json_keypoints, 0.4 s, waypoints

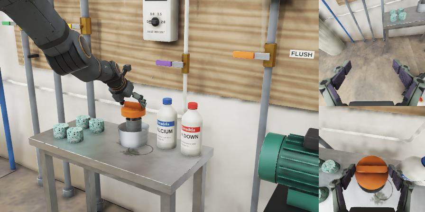R 656 -549 169, 58 -42 -69, -59 -81 0, 87. L 438 266 226, 73 -40 -56, -59 -78 -22, 106. Camera -562 -393 543, 93 -20 -30, -21 -98 0
{"right": {"points": [585.7, -498.0, 251.9, 687.1, -505.4, 168.6, 624.1, -592.3, 168.8]}, "left": {"points": [350.3, 313.9, 292.9, 401.2, 217.3, 212.5, 475.1, 315.6, 240.0]}}

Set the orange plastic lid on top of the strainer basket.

{"right": {"points": [581.3, -494.9, 258.5, 685.8, -498.0, 175.2, 616.7, -593.4, 175.4]}, "left": {"points": [350.3, 313.8, 292.8, 401.2, 217.3, 212.5, 475.1, 315.5, 240.0]}}
